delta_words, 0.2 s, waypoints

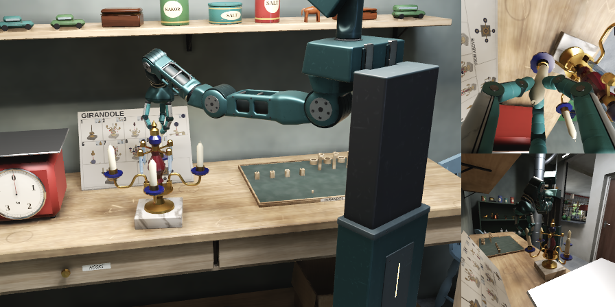R -250 499 1647, -7 99 -11, -11 -11 -99, 15, tips 0 -15 152, 14 8 152, -14 8 152. Base. Camera 761, 0 34 94, 100 1 0

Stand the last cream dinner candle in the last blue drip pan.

R right 1 down 4 away 1 tipnear 1 close 15t500511495i483492490m517490491 B500500500
